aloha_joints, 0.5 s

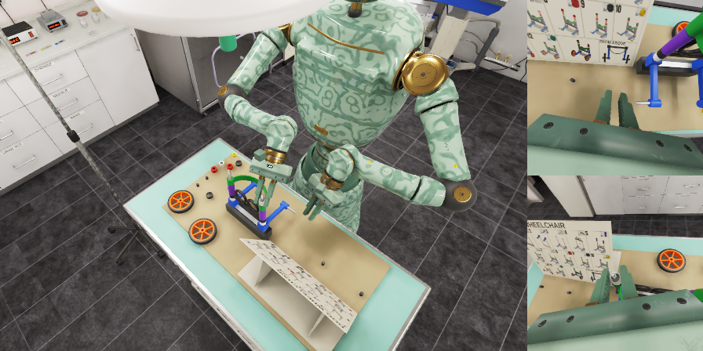R joints 64 9 -74 102 46 -98 -89, 534 68 213, 69 25 -68, 35 -94 1, 18. L joints 46 49 -68 132 52 -98 -85, 429 171 129, 52 -9 -85, -17 -99 0, 14. Torso joints 300. Base. Camera 878 424 958, -44 -44 -78, -69 73 -2
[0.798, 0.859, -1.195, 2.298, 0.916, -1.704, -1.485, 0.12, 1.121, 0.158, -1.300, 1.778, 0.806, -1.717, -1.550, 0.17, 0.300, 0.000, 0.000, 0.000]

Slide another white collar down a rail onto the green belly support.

[0.798, 0.859, -1.195, 2.298, 0.916, -1.704, -1.486, 0.12, 1.116, 0.158, -1.307, 1.773, 0.793, -1.706, -1.551, 0.28, 0.300, 0.000, 0.000, 0.000]
